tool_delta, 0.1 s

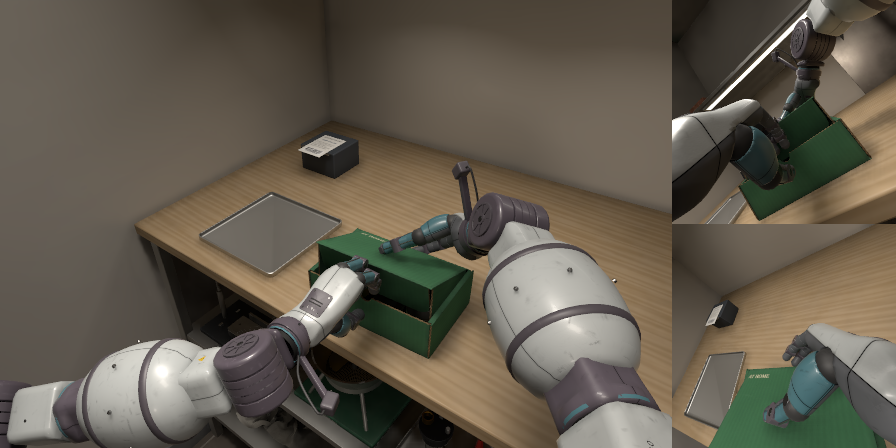R 99 557 734, -80 52 29, 54 43 72, 89, tips 26 4 154, 30 113 154, 6 113 155. L 16 575 614, 37 67 65, -41 74 -53, 29, tips 21 -33 153, 30 -83 155, 6 -81 154. Base. Camera 660, -3 56 83, 100 5 0

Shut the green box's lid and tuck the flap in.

R493498507493500489503t489497499i500500500m500500500 L498511487500500500503t500500500i500500500m500494502 B500500500
